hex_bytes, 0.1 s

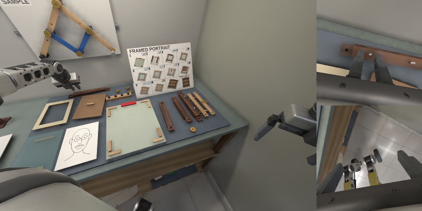R 346 302 147, 0 100 0, 83 0 -56, 110. L -501 407 574, -17 87 47, 94 0 34, 22. Base. Head 21 44. Camera 478, 0 70 72, 100 0 0

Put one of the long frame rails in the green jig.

8008008008008008000007F88088207FC80D7FDCBF800800800800800
